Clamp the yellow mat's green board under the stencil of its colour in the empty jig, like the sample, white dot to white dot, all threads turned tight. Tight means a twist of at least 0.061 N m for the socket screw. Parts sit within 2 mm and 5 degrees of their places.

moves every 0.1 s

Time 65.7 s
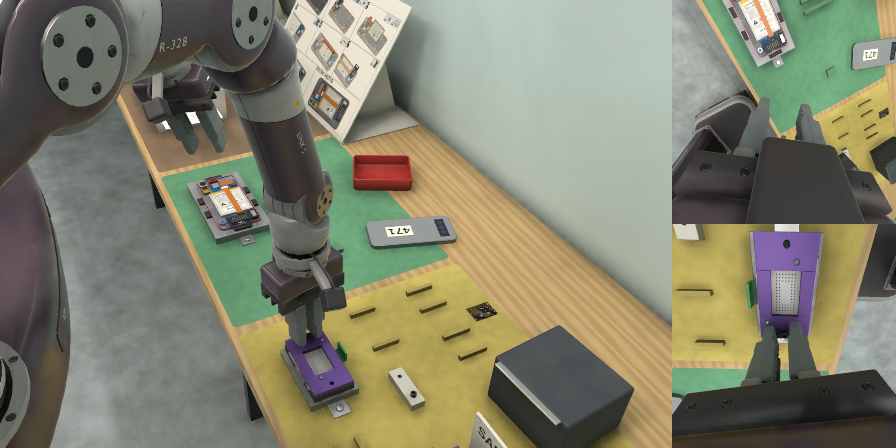C536 R489659401500600500428500431015e475538375 L454614452522595522596482481033e420496418

R500500498500442499500
R500500499499443499500
R500499499499443499500
R499499499500442499500
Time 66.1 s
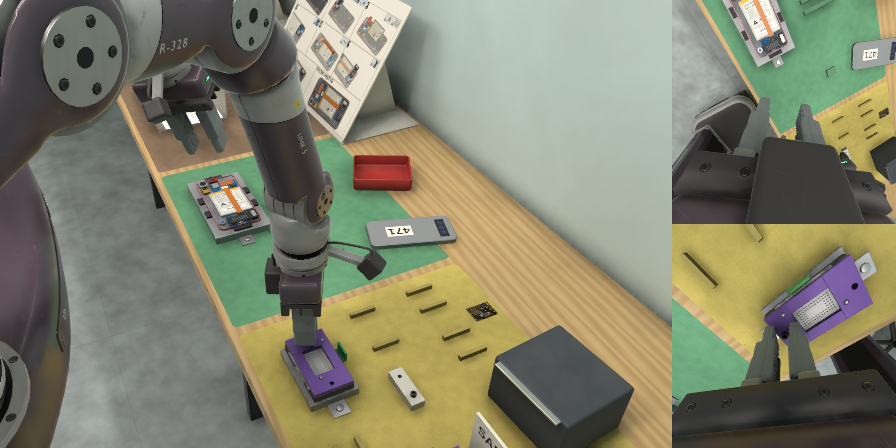C536 R489659401500600499508500400015e475538375 L454614452522595522596482481033e421496418

R499499498500441499500
R500499498500446499500
R500499499500467499500
hold
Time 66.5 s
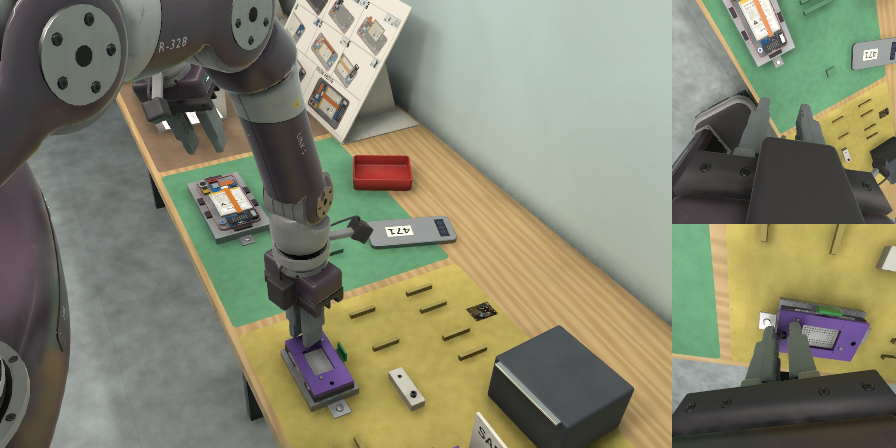C536 R489659400500600500573500432015e475538375 L454614452522595522596482481033e420496418

R499499499500499500500
hold
R500499499500500500485
hold
